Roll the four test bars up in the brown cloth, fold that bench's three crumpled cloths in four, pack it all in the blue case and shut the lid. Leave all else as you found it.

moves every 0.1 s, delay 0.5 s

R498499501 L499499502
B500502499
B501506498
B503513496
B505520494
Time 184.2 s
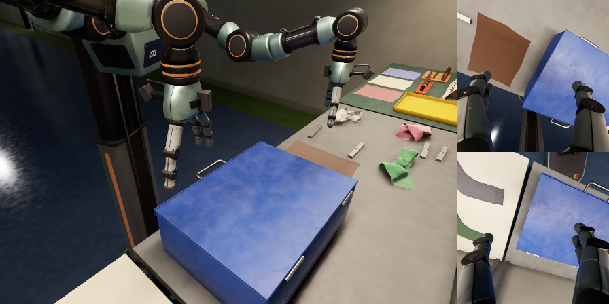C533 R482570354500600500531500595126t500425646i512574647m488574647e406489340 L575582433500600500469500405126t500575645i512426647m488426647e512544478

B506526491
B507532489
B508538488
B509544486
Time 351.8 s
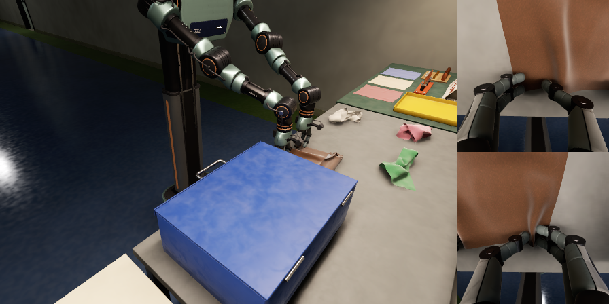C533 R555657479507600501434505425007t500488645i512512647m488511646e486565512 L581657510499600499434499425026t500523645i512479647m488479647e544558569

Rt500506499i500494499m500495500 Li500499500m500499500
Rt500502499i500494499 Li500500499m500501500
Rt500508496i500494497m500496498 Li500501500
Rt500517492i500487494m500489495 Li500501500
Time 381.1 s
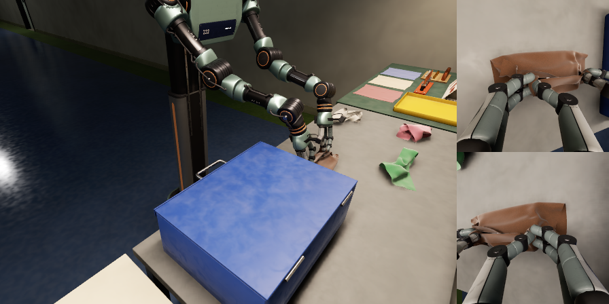C533 R579647461544590498441527424000t500494646i512504647m488506647e489573503 L600647487503589455434468432000t500505646i512495647m488494647e548574572

hold
hold
hold
L499499501
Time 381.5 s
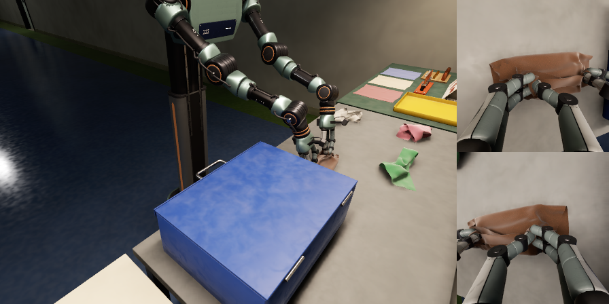C533 R581649459543590498440527424000t500494646i512504647m488506647e493568500 L601649486503591458434470431000t500505646i512495647m488494647e552568569

hold
Rt500522487i500483491m500484492 Lt500477487i500518491m500516492
R499499501t500507494i500496496m500497497 Lt500493494i500504496m500504496
R500499501t500488499i500513499m500513500 L499500501t500512498i500487499m500488499
R500499501t500480499i500520499m500519500 L500500501t500521500i500481500m500481500
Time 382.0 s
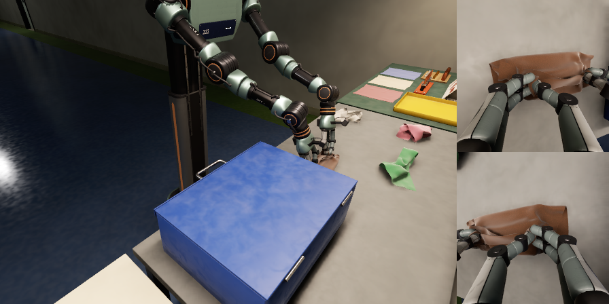C533 R581649459543590498440527424000t500494646i512504647m488506647e493568500 L601649486503591458434470431000t500505646i512495647m488494647e552568569

R499499501t500477501i500522501m500521501 Lt500523500i500479500m500479501
R499497501t500487501i500513501m500512501 L500498502t500514501i500488501m500480502
R498495500i500505500m500504500 L499498503t500504500i500495500m500482502
R498494500 L499496503m500484502
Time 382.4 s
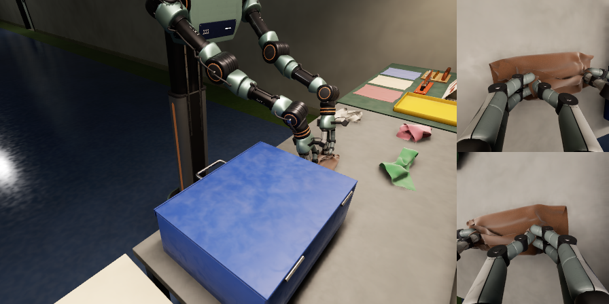C533 R581649459543590498440527424000t500494645i512505647m488506646e493567499 L601649486503591458434470431000t500506645i512494646m488494646e552568568

R498493500499500501500t500501500 L499495503m500487502
R498492501 L499494503m500491502
R496491502500500500500 L498491504500500500500m500502501
R492490504502500500500 L496490507501500501500m500508500
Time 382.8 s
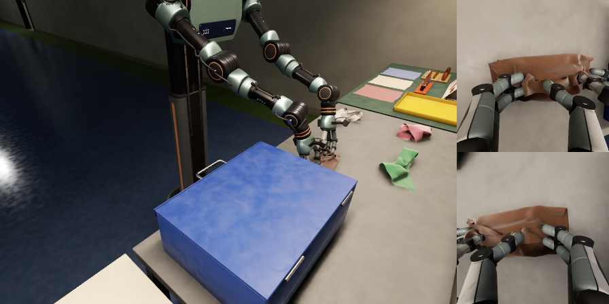C533 R582649459543590498440527424035t500473646i512525647m488525647e493566499 L602649485503591458434470431033t500527645i512475646m488479645e553567568

R487490506503500501500 L494488510501500502500m500509500
R483488507504499502500 L492487515501501503500
R479487509505499503500 L491487519501501503500
R478486510505499503500 L491487521501501504500
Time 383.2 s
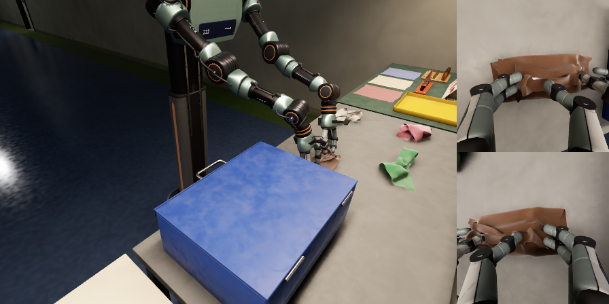C533 R582647459542591498440526424034t500474646i512525646m488525647e492569501 L602647486503591458434470431039t500526645i512475647m488465647e551570570

R478487511505499502500 L491487520502501504500
R478487510505499502500 L491487520502501504500
R482489508505499502500 L492489516501501504500
R490494504503499502500 L495494509
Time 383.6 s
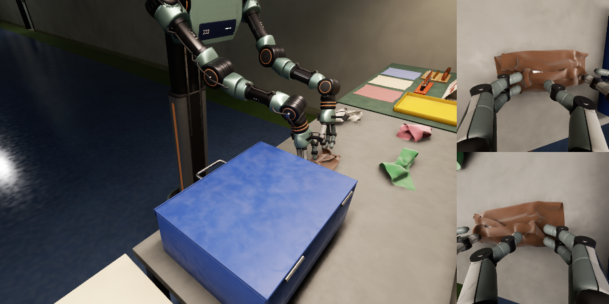C533 R576643461540592502440528425034t500474646i512525646m488525647e486576504 L600642491500591459434469431035t500526645i512475647m488474647e547576574

R497498502
hold
hold
hold
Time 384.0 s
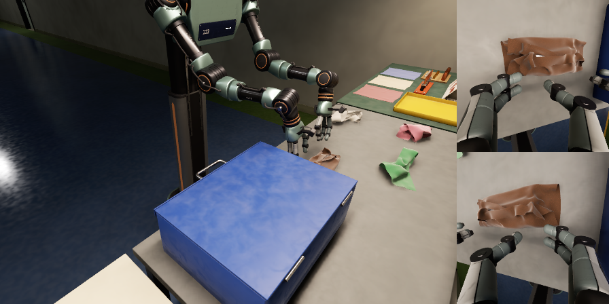C533 R567637465537592509440531426034t500474646i512525646m488525647e481581508 L596637499494592461435467431035t500526645i512475647m488474647e544581579

hold
L499498500
hold
L500499500
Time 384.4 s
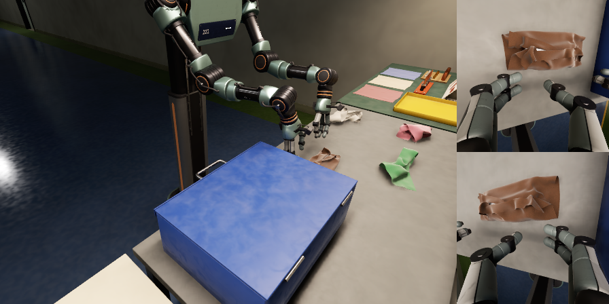C533 R566637466536593511440532426034t500474646i512525646m488525647e481581507 L596637500493592462436466431035t500526645i512475647m488474647e544581579

hold
hold
hold
B503500500
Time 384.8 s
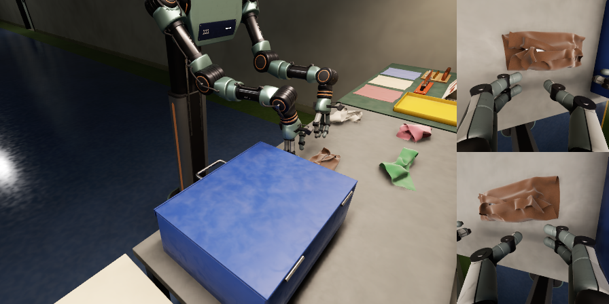C533 R566637466536593511440532426034t500474646i512525646m488525647e481581507 L596637500493592462436466431035t500526645i512475647m488474647e544581579

B514500500
B528500499
B539500499
B542499499
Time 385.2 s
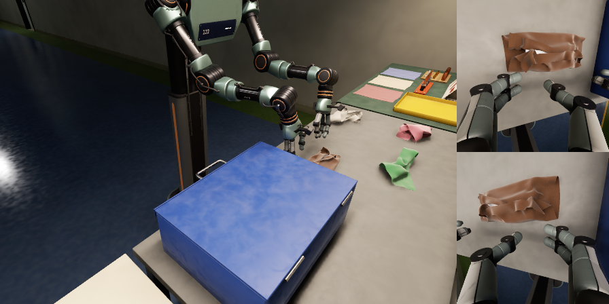C533 R566637466536593511440532426034t500474646i512525646m488525647e481581507 L596637500493592462436466431035t500526645i512475647m488474647e544581579

B536499499
B523500499
hold
hold
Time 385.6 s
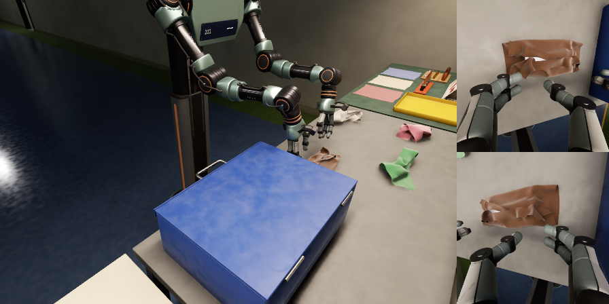C533 R572636460536593511440532426034t500474646i512525646m488525647e488581500 L602636494493592461435466432035t500526645i512475647m488474647e552581572

hold
hold
hold
hold
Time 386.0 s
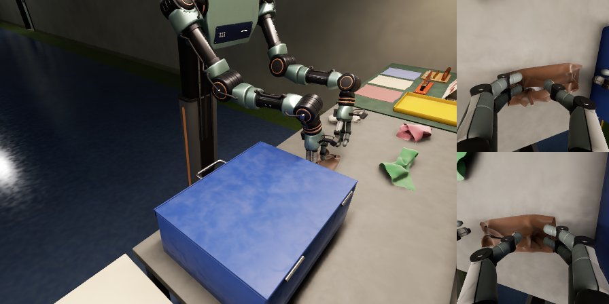C533 R582638451535593511440532427034t500474646i512525646m488525647e496581494 L612638484492592462435466432035t500526645i512475647m488474647e559581566

hold
hold
hold
hold
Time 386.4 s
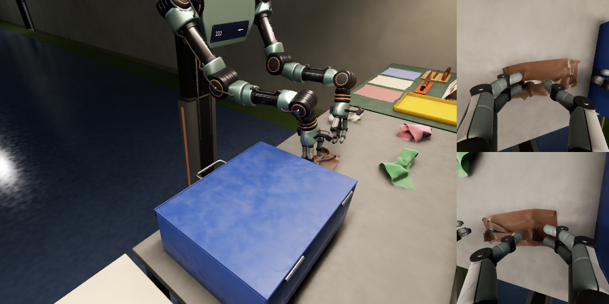C533 R580636453536593511440532427034t500474646i512525646m488525647e495581494 L610636486493592461435466432035t500526645i512475647m488474647e559581566

R498503507502499503500t500502500i500498500m500498500 L492502504503501503500t500498500i500502500m500503500
R498508513505499506500t500503499 L486505507506501505500t500496499m500504499
R497509516506498508500t500507498i500495499m500495499 L482506510507501506500t500498500i500502500m500502500
R496508515505498508500t500502500i500499500m500499500 L482505510507501506500t500495499i500504499m500504499
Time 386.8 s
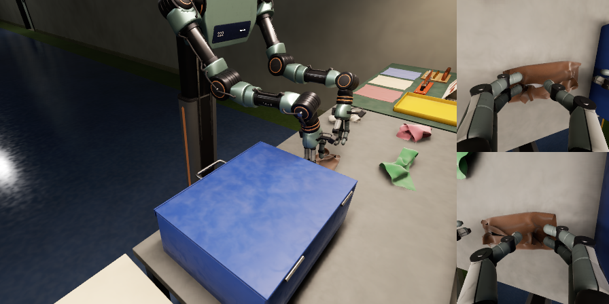C533 R580637452536593511440532427034t500474646i512525646m488525647e495581494 L610637486493592462435466432035t500526645i512475647m488474647e559581566

R497508513504499506500t500499500 L485505508506501505500t500500501i500501500m500499500
R498508509502499505500t500497501 L490506505505501503500m500499500
R499508505500499504500 L494508502504501501500m500499500
R500508503499500503500 L498508500503500500500t500501500
